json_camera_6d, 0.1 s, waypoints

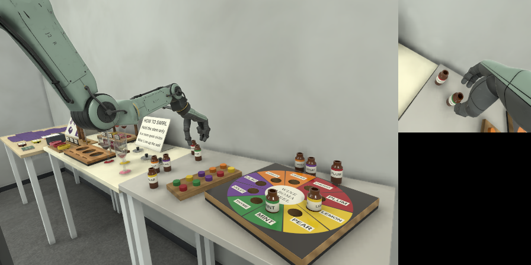R -12 34 1031, 9 97 24, 76 -22 61, 59, tips 19 17 149, 31 95 150, 8 95 150, -14 48 80. Base. Camera 384, -8 -97 -24
{"arm": {"position": [-0.012, 0.034, 1.031], "rotation": [-0.648, -0.129, 0.751, 0.757, -0.221, 0.615], "gripper": 0.059, "thumb": [0.019, 0.017, 0.149], "index": [0.031, 0.095, 0.150], "middle": [0.008, 0.095, 0.150], "ring": [-0.014, 0.048, 0.080]}, "base": [0.000, 0.000, 0.000]}

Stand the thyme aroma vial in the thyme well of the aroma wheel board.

{"arm": {"position": [-0.011, 0.037, 1.031], "rotation": [-0.648, -0.132, 0.750, 0.757, -0.223, 0.615], "gripper": 0.059, "thumb": [0.019, 0.017, 0.149], "index": [0.030, 0.095, 0.150], "middle": [0.008, 0.094, 0.150], "ring": [-0.014, 0.049, 0.079]}, "base": [0.000, 0.000, 0.000]}
